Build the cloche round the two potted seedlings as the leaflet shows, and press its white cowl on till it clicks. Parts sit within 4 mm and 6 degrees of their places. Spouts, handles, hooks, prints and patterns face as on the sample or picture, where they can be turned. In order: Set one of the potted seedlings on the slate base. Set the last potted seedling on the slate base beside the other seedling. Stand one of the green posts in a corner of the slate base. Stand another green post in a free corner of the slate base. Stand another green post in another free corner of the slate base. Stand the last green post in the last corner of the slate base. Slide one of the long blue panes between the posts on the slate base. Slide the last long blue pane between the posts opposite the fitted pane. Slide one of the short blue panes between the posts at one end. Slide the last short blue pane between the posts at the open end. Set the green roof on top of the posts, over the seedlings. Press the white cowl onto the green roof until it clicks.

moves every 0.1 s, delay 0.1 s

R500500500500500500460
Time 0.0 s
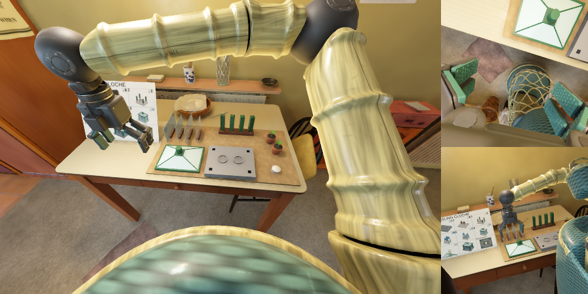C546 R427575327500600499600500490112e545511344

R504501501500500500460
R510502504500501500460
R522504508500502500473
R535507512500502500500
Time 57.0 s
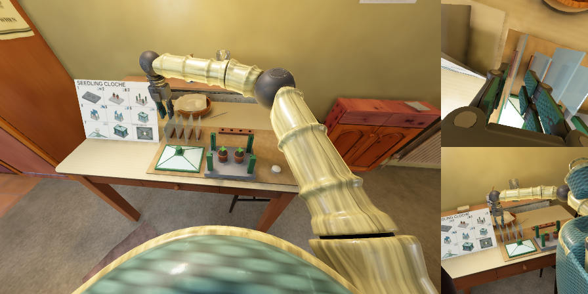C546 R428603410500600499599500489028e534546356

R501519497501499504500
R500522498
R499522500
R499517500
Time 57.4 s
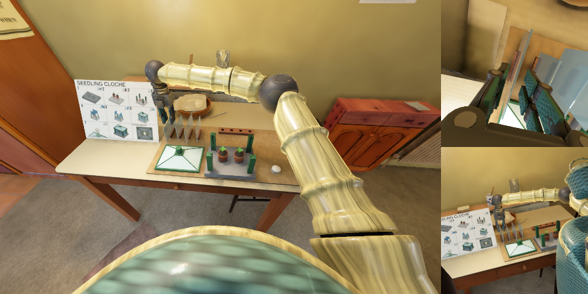C546 R429612409496600500599504490028e539551357

R500508500
hold
hold
R499500499500500500472
hold
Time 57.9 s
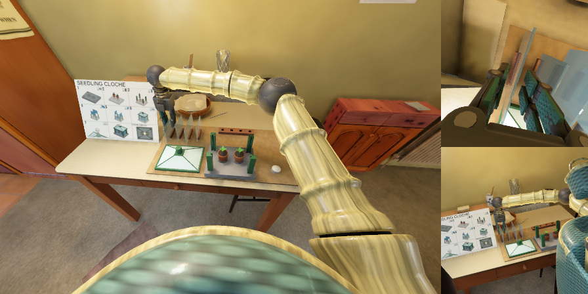C546 R429615409496600500599504490028e539553357

R500500500
hold
hold
hold
hold
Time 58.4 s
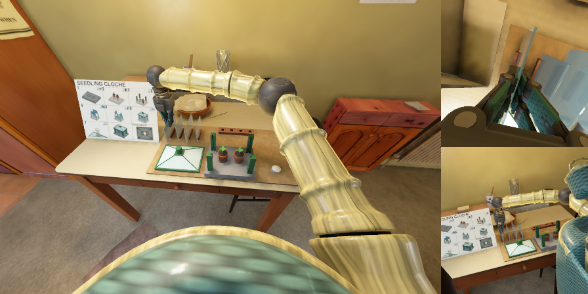C546 R428615409496600500599504490003e539553357

hold
R500493500
R500484500
R500469499
R501458499
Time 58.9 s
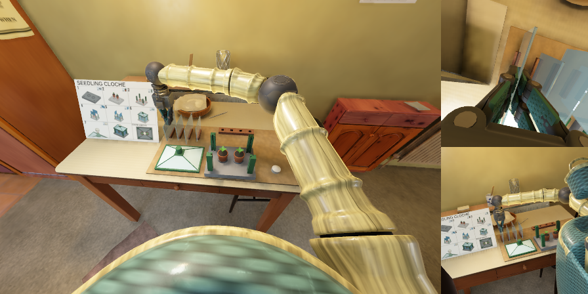C546 R428611409496600500599504490003e539552357

R505452497500503500500
R511453494500506500500
R523462489499513500500
R534474484499519500500
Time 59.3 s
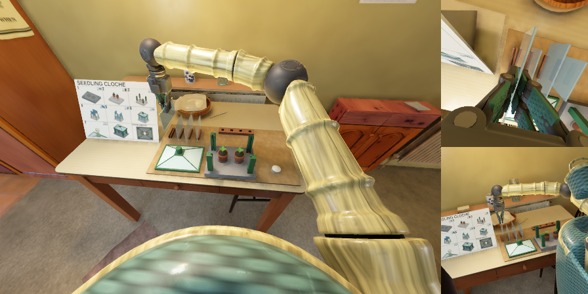C546 R432591408496600501599504484003e541541355

R544485481499524499500
R548491478499526499500
R549494477499528499500
R550494477499528499500
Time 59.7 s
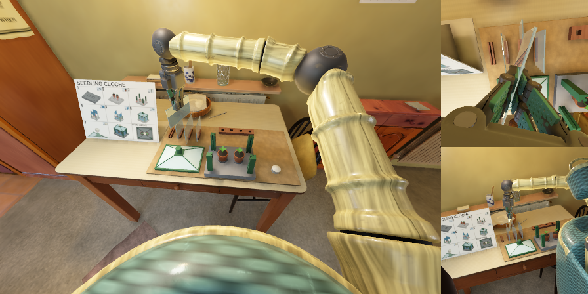C546 R451584399497600502586504450003e560533353

R550494477498528499500
R550494476498528499500
R549494477498527499500e548491483
R549494477498528499500
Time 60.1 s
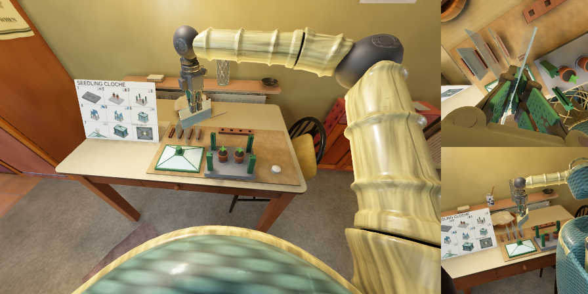C546 R472582389499600502559502419003e582527347

R549495477498528499500
R549494477499528499500
R549494477499527500500
R547495478498526500500
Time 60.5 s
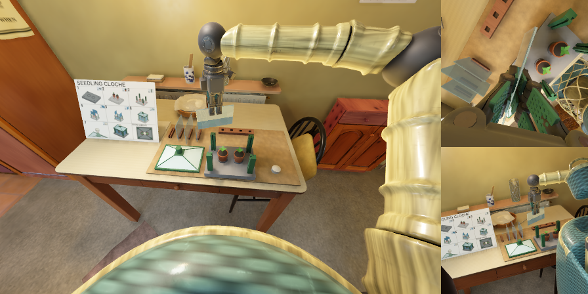C546 R493579379500600501521501402003e602522337

R538497482498521500500
R527500487499516499500e524500485
R515506493499509499500e514504493
R506511498499504499500
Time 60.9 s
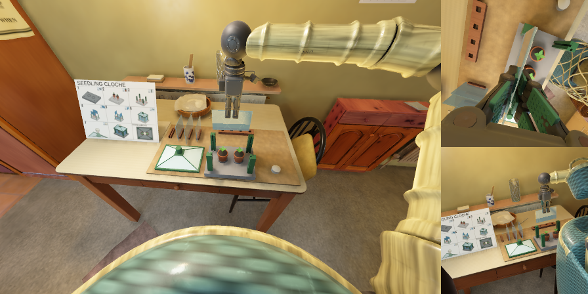C546 R508578372500600500493500400003e617520327

R501508500
R500502500500500500500
hold
hold
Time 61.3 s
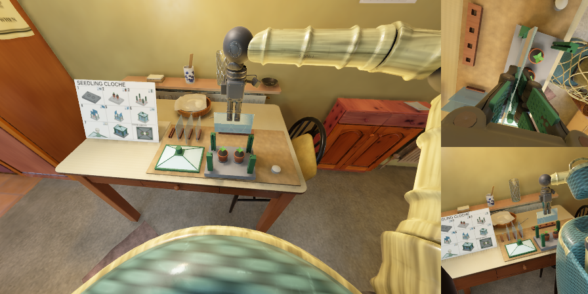C546 R509581371500600499491499400003e619521327

R499504500
R498507500
R499508500
R499508500
